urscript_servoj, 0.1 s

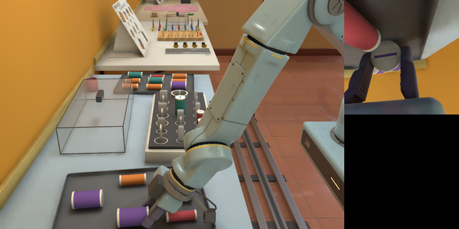R joints -40 53 -17 110 12 -18 22, 603 239 29, 59 8 -80, -13 99 0, 37. Torso joints 523. Base. Camera 547 761 514, 1 -90 -43, -100 -1 0
servoj([-0.6959, 0.9239, -0.2922, 1.9117, 0.2158, -0.3063, 0.3847])
rq_move(126)
set_torso([0.523])
set_base([0.000, 0.000, 0.0000])

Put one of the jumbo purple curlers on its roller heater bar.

servoj([-0.6930, 0.9043, -0.2934, 1.9204, 0.2085, -0.2961, 0.3783])
rq_move(161)
